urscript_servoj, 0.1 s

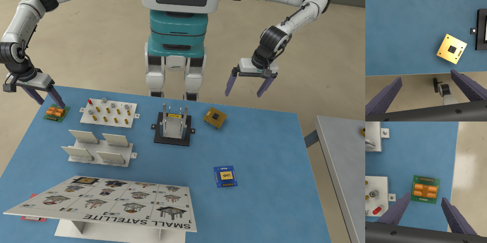R joints 69 70 -69 74 -97 89 15, 469 -530 905, 0 0 -100, -20 -98 0, 81. L joints 109 54 -108 105 100 -85 49, 449 269 989, 0 0 -100, 0 -100 0, 128. Torso joints 387. Base. Camera 959 -50 1603, -51 8 -86, 2 100 8
servoj([1.1975, 1.2183, -1.2069, 1.2903, -1.6950, 1.5472, 0.2557]) # right
rq_move(94) # right
servoj([1.9018, 0.9483, -1.8802, 1.8409, 1.7449, -1.4849, 0.8553]) # left
rq_move(0) # left
set_torso([0.387])
set_base([0.000, 0.000, 0.0000])

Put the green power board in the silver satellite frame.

servoj([1.2010, 1.2133, -1.2061, 1.2854, -1.6975, 1.5491, 0.2552]) # right
set_base([0.000, 0.000, 0.0001])
